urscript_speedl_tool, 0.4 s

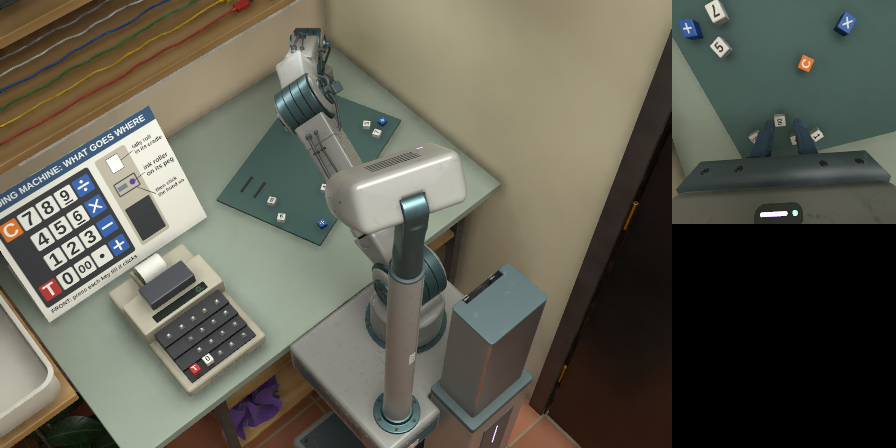R -104 1620 1451, 0 100 -1, -65 0 -76, 29. Base. Camera 1674, -2 82 57, 100 3 0

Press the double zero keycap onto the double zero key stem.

speedl(in_tool([-0.006, -0.015, 0.008, 0.00, 0.00, 0.00]), a=5)
rq_move(189)
set_base([0.000, 0.000, 0.000])
